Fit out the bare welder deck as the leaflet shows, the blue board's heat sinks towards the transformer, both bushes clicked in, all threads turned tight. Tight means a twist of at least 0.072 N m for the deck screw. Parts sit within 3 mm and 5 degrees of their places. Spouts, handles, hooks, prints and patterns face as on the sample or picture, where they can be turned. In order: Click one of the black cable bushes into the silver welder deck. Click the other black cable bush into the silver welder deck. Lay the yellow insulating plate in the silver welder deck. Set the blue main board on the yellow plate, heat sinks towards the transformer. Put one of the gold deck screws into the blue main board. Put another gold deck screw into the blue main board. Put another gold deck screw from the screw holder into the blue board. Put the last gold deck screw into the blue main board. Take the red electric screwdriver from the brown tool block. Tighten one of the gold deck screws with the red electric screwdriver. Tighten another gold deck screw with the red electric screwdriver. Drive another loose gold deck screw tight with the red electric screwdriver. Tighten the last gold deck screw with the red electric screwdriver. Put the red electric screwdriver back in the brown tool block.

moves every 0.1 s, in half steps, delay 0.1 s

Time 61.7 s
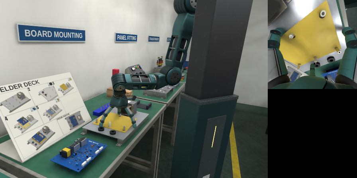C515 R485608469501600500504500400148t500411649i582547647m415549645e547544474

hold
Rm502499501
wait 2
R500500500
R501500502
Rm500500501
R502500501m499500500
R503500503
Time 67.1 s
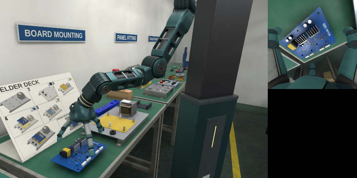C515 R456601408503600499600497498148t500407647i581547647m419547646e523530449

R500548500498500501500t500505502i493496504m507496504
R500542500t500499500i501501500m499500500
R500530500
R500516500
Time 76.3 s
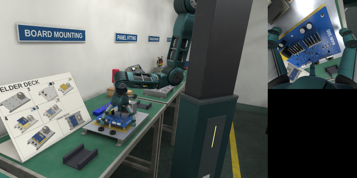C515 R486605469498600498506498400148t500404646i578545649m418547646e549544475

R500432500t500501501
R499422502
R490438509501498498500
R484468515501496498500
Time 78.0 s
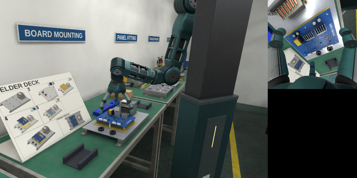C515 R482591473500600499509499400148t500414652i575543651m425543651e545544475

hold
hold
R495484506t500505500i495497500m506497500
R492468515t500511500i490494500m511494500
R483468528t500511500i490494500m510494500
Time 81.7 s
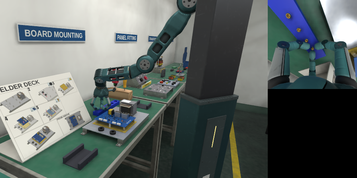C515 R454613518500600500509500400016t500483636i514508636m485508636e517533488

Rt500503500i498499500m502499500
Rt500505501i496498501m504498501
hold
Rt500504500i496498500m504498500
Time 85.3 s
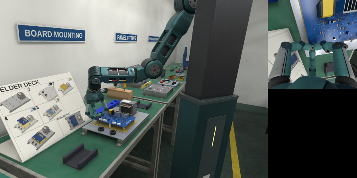C515 R457603468510599499546495411006t500489636i510506636m490506636e522536469

hold
R500500500
hold
Rt500501499i499499500
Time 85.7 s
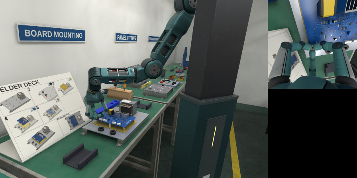C515 R457604468510599499546495411006t500489636i510505636m490506636e522536469

R502502499i499500500m501500500
Rt500499500i501500500m499500500
Rt500498500i501501500m499501500
Rt500498500i502501500m498501500
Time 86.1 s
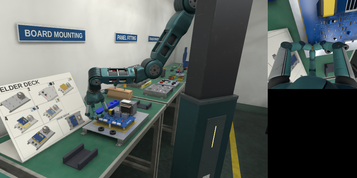C515 R457604468510599499546495411006t500489636i510506636m489506636e522536469

Rt500497500i503502500m498501500
Rt500497500i504502500m497502500
Ri504502500m498501500
Ri503502500
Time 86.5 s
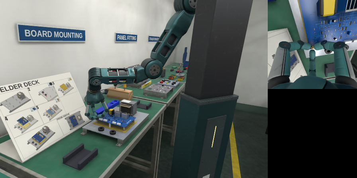C515 R457604468510599499546495411012t500485636i512507636m487507636e522536469

hold
hold
R501484504i501501501
R501468510500502500500
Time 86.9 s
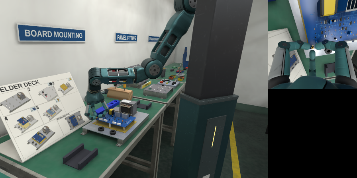C515 R457604468510599499546495411016t500485636i515508635m486508636e522536469

R500468535501508502500t500499500i500500501
R500478563501512504500
R501490587501516504500
R503500601501520504500m499500500
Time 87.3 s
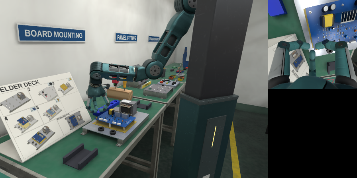C515 R457598477508600499540496408017t500484636i515509636m486508636e524537472

R503506608502520506500
R503510608502520506500
R502512606502520506500
R500514606502520506500
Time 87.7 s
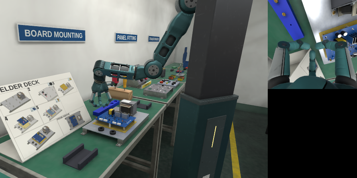C515 R458599500505600498526497403017t500484636i515509636m486508636e525538480

R501516604504520505500
R501518596504518505500
R501520573503514503500
R502520548503510503500
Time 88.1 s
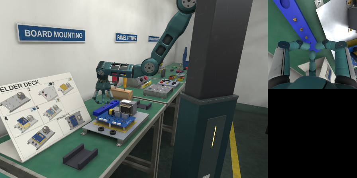C515 R458603521501600499512499401017t500484636i515509636m486508636e523536487

R500512523
hold
R499500498500500500500
hold
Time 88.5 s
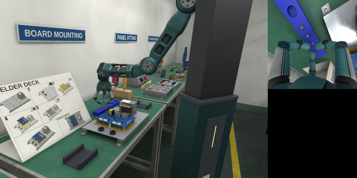C515 R458605525500600500509500400017t500484636i515509636m486508636e522535490

R500504500
R502520499
R501536498
R501536498
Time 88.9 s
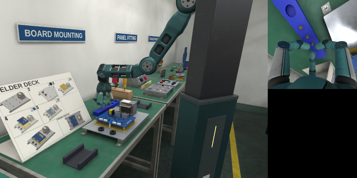C515 R458608525500600500509500400017t500484636i515509636m486508636e521535490

R500526500
R500514500
hold
R500502500
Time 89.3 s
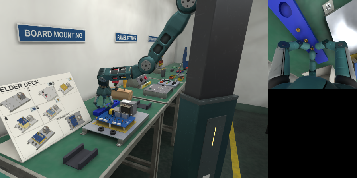C515 R458613525500600500509500400017t500484636i515509636m486508636e520534490

hold
Rt500499501
Rt500502501i498499501m502499501
Rt500504500i496498500m504498500
Rt500505500i496498500
Rt500504500i496498500m504498500
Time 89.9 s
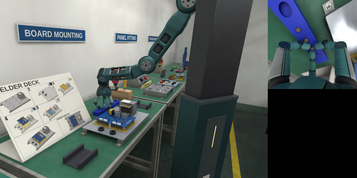C515 R458613525500600500509500400013t500486636i513508636m487507636e519534491

Rt500504500i496498500m504498500
Rt500499500i499499500m501499500
Rt500500499i498499498m502499498
Rt500501499
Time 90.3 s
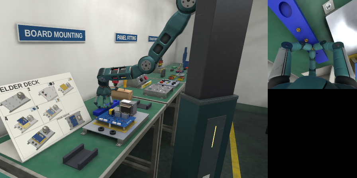C515 R458613525500600500509500400006t500489636i510506637m490506637e519534491

hold
R500494500i499499499m501499499
R500486500
R500480500
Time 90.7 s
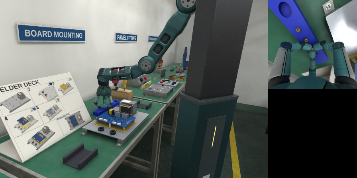C515 R458613525500600500509500400006t500489636i510506636m490506636e520534490

R502476499
R503464495
R505454488
R515444466500498500500
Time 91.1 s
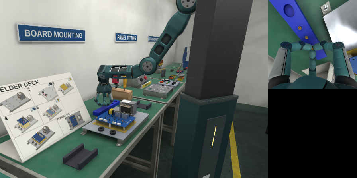C515 R458607525500600500509500400006t500489636i510506636m490506636e522535490

R529440442502496499500
R541450419502494499500
R546464407502492499500
R548478400502492499500
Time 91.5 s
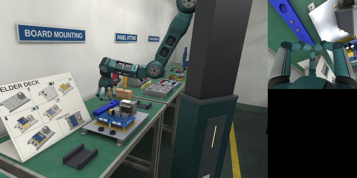C515 R463595514499600501512501401006t500489636i510506636m490506636e531540484

R547486398500492500500
R548494400500492500500
R548498400502494499500
R549500398501494498500
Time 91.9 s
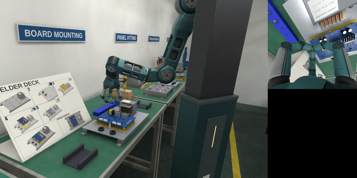C515 R473592493499600503518503402006t500489636i510506636m490506636e542543478

R549502398500492500500
R549508398500492500500
R549512398500492500500
R546520403500492500500
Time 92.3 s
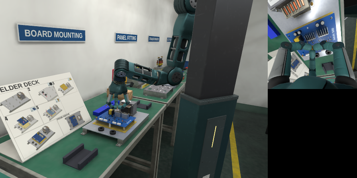C515 R484592471498600504523505403006t500489636i510506636m490506636e550544475

R542526410500494500500
R531534435499496498500
R518534461
R508522483
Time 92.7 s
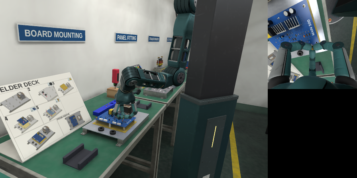C515 R493597453498600505527506404006t500489636i510506636m490506636e551544473

hold
R499502498
hold
hold
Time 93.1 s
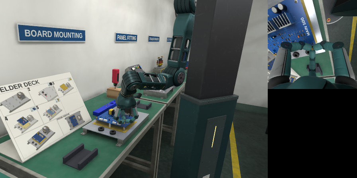C515 R494600451498600505528505404006t500489636i510506636m490506636e551544472

R499506502
R499510502
R501512502
R500512500
